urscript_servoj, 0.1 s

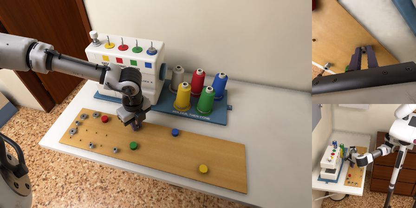R joints -72 94 114 127 -78 -69 -131, 591 73 25, -1 1 -100, 96 -28 -1, 15. Torso joints 656. Base. Camera 324 -201 588, 54 37 -76, 55 -83 -1
servoj([-1.2542, 1.6382, 1.9912, 2.2253, -1.3626, -1.2065, -2.2848])
rq_move(220)
set_torso([0.656])
set_base([0.000, 0.000, 0.0000])

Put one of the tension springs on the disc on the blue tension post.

servoj([-1.2571, 1.6462, 1.9783, 2.2313, -1.3757, -1.2125, -2.2834])
rq_move(226)
